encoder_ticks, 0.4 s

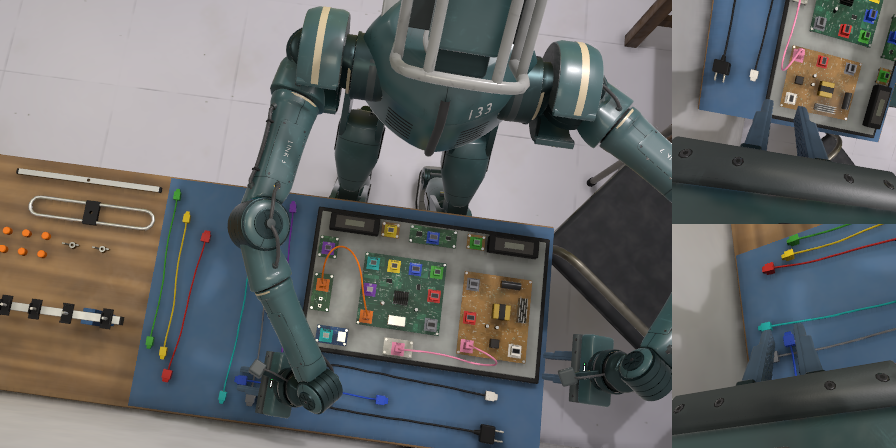R joints 93 11 -120 49 -105 96 -51, 613 -278 94, 3 -70 -72, -100 1 -5, 24. L joints 100 56 -92 85 115 -85 120, 508 267 204, 0 -39 -92, -100 -1 0, 26. Torso joints 316. Base. Camera 565 -121 1420, -21 -2 -98, -15 99 1
3107,2175,686,2601,858,3136,1473,24,3182,2687,1001,3015,3354,1082,3410,26,316,0,0,2048

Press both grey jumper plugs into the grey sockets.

3063,2151,673,2527,851,3112,1415,24,3182,2687,1001,3015,3354,1082,3410,26,316,0,0,2048
